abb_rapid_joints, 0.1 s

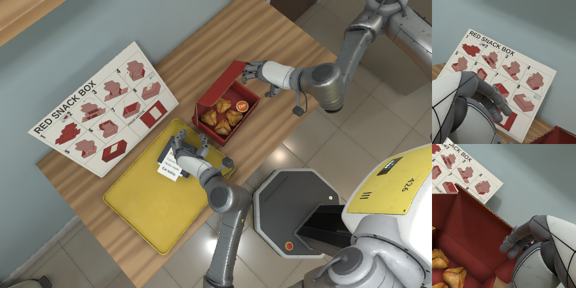R joints 66 42 -78 137 18 -94 93, 550 -18 219, 27 5 -96, 94 20 27, 70, tips 12 8 134, 25 94 135, 7 94 136, -11 94 131. L joints 11 58 -34 137 -3 -61 131, 577 244 217, 57 -63 -53, -76 -65 -4, 37, tips 14 -24 134, 26 -78 135, 6 -78 136, -11 -44 72. Torso joints 777. Base. Camera 375 346 939, 18 -18 -97, -71 -71 0
T_ROB_R: MoveAbsJ [66.4,42.2,-77.9,136.8,18.3,-94.0,92.8], vmax, fine, tool0;
T_ROB_R: g_MoveTo 70.1;
T_ROB_R: Set_thumb [11.5,7.6,134.2];
T_ROB_R: Set_index [25.2,93.7,135.3];
T_ROB_R: Set_middle [6.8,94.0,135.7];
T_ROB_R: Set_ring [-11.0,94.2,131.3];
T_ROB_L: MoveAbsJ [10.8,58.3,-33.6,137.1,-2.6,-60.8,131.3], vmax, fine, tool0;
T_ROB_L: g_MoveTo 37.5;
T_ROB_L: Set_thumb [14.2,-24.1,133.7];
T_ROB_L: Set_index [25.8,-77.7,135.4];
T_ROB_L: Set_middle [6.4,-77.8,135.7];
T_ROB_L: Set_ring [-10.8,-43.6,71.5];
Set_torso [776.7];
Set_base [0.0,0.0,0.0];

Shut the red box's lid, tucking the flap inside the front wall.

T_ROB_R: MoveAbsJ [66.5,42.1,-77.9,136.7,18.3,-94.1,92.8], vmax, fine, tool0;
T_ROB_R: Set_thumb [11.8,7.6,134.2];
T_ROB_R: Set_index [24.7,94.0,135.3];
T_ROB_R: Set_middle [6.8,94.3,135.9];
T_ROB_R: Set_ring [-11.0,94.4,131.3];
T_ROB_L: MoveAbsJ [13.5,50.1,-38.2,136.5,-11.5,-72.6,133.9], vmax, fine, tool0;
T_ROB_L: Set_thumb [13.7,-24.0,133.7];
T_ROB_L: Set_index [25.4,-77.3,136.1];
T_ROB_L: Set_middle [6.9,-77.6,135.9];
T_ROB_L: Set_ring [-10.8,-43.6,71.6];
Set_base [-0.1,0.0,0.0];
